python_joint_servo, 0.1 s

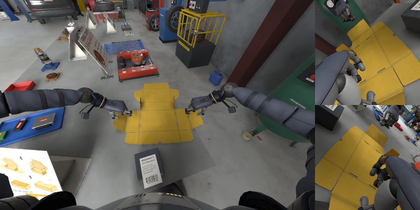R joints 67 58 -80 92 121 -60 -73, 494 -210 904, 0 15 -99, -2 99 15, 30, tips 16 16 107, 16 78 108, 6 43 75, -10 40 66, -21 39 59. L joints 100 58 -127 101 -35 38 98, 474 195 903, 2 -16 -99, -8 98 -16, 30, tips 16 -16 107, 16 -78 108, 6 -43 74, -9 -40 66, -21 -40 59. Torso joints 705. Base. Head 0 49. Camera 129 0 1413, 65 0 -76, 0 -100 0
right.servo_j([1.168, 1.021, -1.394, 1.611, 2.120, -1.055, -1.277])
right.gripper.move(0.030)
right.move_thumb(0.016, 0.016, 0.107)
right.move_index(0.016, 0.078, 0.108)
right.move_middle(0.006, 0.043, 0.075)
right.move_ring(-0.010, 0.040, 0.066)
right.move_little(-0.021, 0.039, 0.059)
left.servo_j([1.747, 1.007, -2.209, 1.761, -0.619, 0.665, 1.717])
left.gripper.move(0.030)
left.move_thumb(0.016, -0.016, 0.107)
left.move_index(0.016, -0.078, 0.108)
left.move_middle(0.006, -0.043, 0.074)
left.move_ring(-0.009, -0.040, 0.066)
left.move_little(-0.021, -0.040, 0.059)
torso.move(0.705)
base.move(0.000, 0.000, 0.000)
head.move(0.000, 0.856)

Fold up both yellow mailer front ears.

right.servo_j([1.127, 1.102, -1.416, 1.772, 2.092, -0.986, -1.242])
right.move_thumb(0.016, 0.015, 0.107)
right.move_ring(-0.010, 0.041, 0.065)
left.servo_j([1.730, 1.073, -2.219, 1.911, -0.745, 0.590, 1.807])
left.gripper.move(0.029)
left.move_thumb(0.016, -0.017, 0.107)
left.move_ring(-0.010, -0.040, 0.065)
torso.move(0.703)
